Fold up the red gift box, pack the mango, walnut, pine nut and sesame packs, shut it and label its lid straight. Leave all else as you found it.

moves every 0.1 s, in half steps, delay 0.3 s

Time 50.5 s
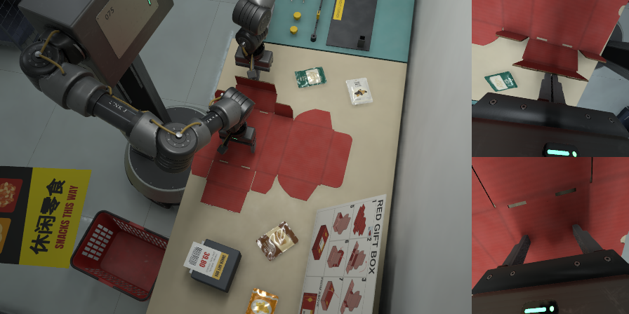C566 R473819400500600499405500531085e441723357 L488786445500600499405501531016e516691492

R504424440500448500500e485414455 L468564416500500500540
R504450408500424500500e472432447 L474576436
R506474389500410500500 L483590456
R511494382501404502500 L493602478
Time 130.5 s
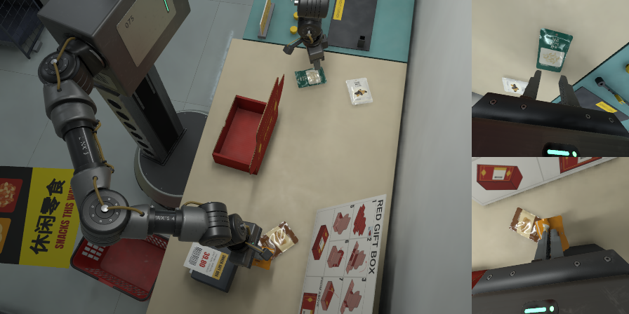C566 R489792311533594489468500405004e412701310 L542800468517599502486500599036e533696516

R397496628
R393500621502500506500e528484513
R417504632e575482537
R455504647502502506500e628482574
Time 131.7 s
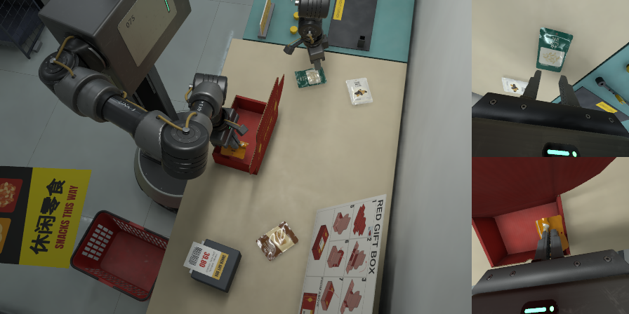C566 R475791395525596491466499406004e459697350 L542800468517599502486500599036e533696516

R499580496
R499556498
R498534501
R497520499500500500540
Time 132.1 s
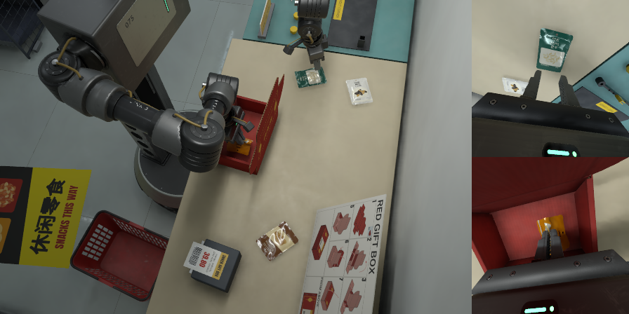C566 R476809398524597491466500406004e458714352 L542800468517598502486500599036e533695516

R499508498500500500540
R499504498500500500540
hold
R500500500
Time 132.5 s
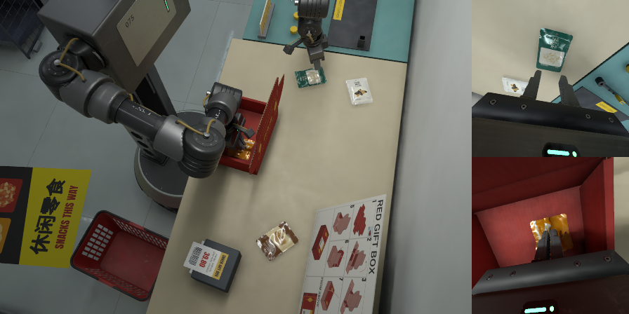C566 R476815398524597491466500406012e457718352 L542799468517599502486500599036e533695516

hold
R500498500
R500486500
R500466500
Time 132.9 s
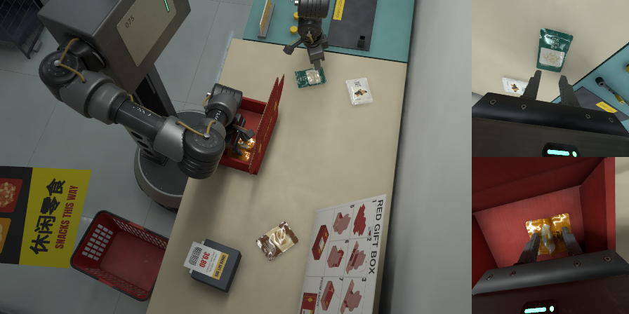C566 R476816398524597491466500406045e457718351 L542800468517599502486500599036e533695516

R500436500
R500410500e514412503
R500398500e515384512
R500400500e508386512
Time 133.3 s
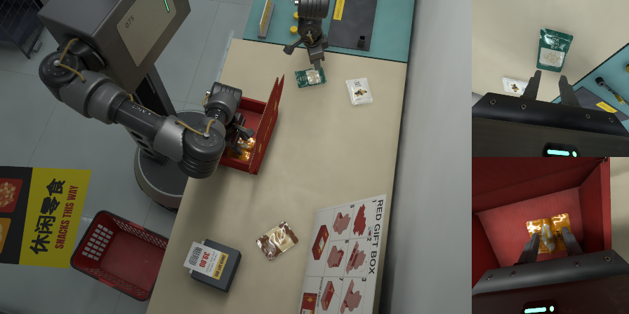C566 R476811398524597491466500406045e458713351 L542800468517599502486500599036e533695516

R499428498
hold
hold
hold
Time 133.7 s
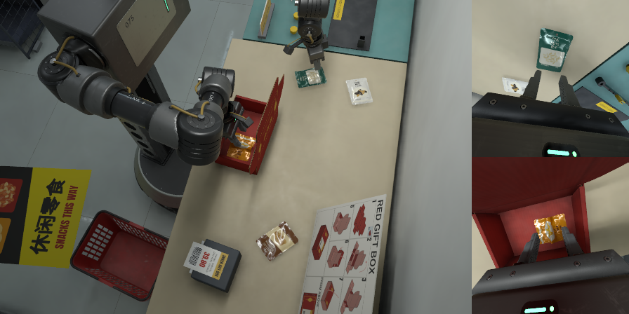C566 R476792398525596491466500406045e460694353 L542800468517599502486500599036e533696516

R500500500
hold
R498498501500500500491
R483498463500490500500
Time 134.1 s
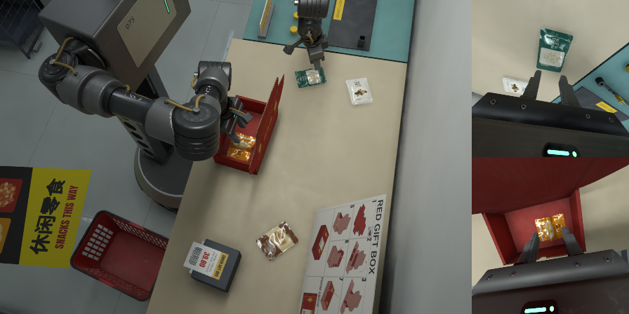C566 R476790398524597491466500406045e460693352 L542800468517599502486500599036e533696516

R462496413501478502500
R445494373499468503500
R439492360501464504500e358494347
R448494359501462504500e341498360
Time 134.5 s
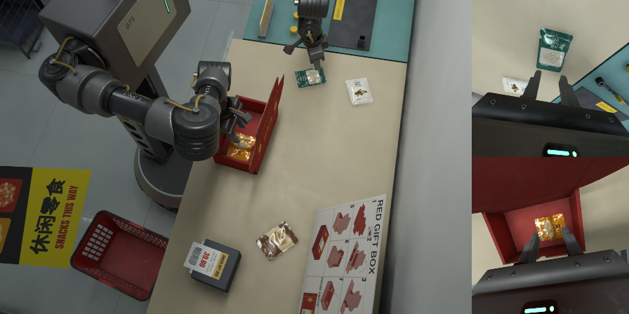C566 R474790394524597492470499405036e454693344 L542800468517599502486501599036e533696516

R466498364501460504500e338504384
R503508371499458503500e366510420
R546518377499458503500e413512455
R581526390499460503500
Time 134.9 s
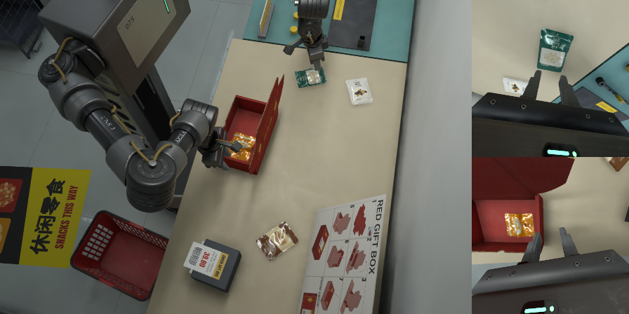C566 R464789367523597498494499400036e425693316 L542799467517598502486500599036e533696516

R600530398499460506500
R609532407498462504500
R611532410499462503500
R608532412499464503500
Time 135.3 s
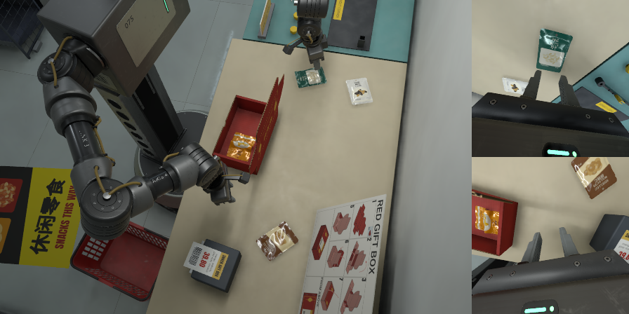C566 R473793344520598504521499402036e416696311 L542799468517598502486500599036e533696516

R609532414499464503500e604528571
R582524436498472501500e589518566
R547508469e550508539
hold
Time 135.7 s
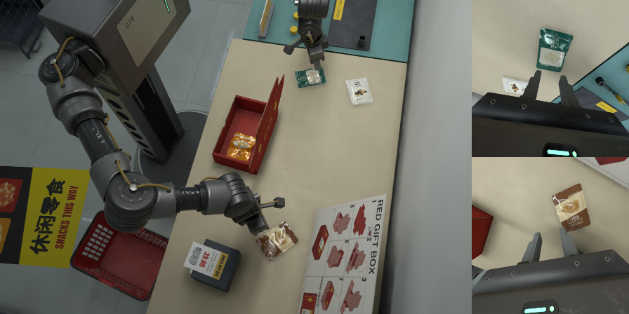C566 R494799326516598509545501410036e432701321 L542799468517598502486500599036e533696516

hold
hold
R498530501e498530501
R499560503e503552508
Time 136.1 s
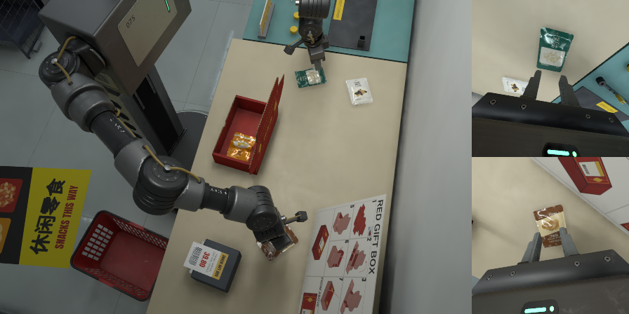C566 R503801319514598510553501415036e438702326 L542800468517599502486500599036e533696516

R498578504e507562514
R501568502
R498552501
R498534501
